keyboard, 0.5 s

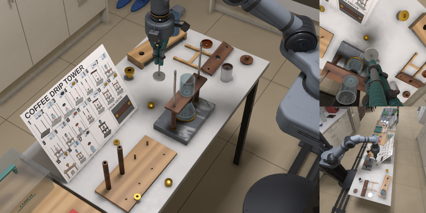R 0 1136 1240, -1 100 0, -66 0 75, 4. Base. Camera 1369, 0 74 67, 100 0 0

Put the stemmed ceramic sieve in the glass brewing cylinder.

> d47 r78 s61 x3
